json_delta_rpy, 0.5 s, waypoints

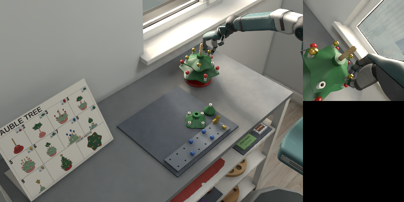R 695 -65 147, 1 -12 -99, 100 4 0, 15, tips 15 32 125, 24 63 125, 7 61 125. Camera -146 1190 1195, 52 -52 -68, -71 -71 0

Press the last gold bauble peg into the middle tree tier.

{"arm": {"position": {"x": -45.2, "y": 15.3, "z": 28.5}, "rotation": {"roll": 0.1, "pitch": 0.0, "yaw": 0.1}, "grip": 0.26, "thumb": {"thumb_x": 0.0, "thumb_y": -5.9, "thumb_z": -0.1}, "index": {"index_x": 0.0, "index_y": 4.7, "index_z": -0.2}, "middle": {"middle_x": 0.1, "middle_y": 5.0, "middle_z": 1.1}}}
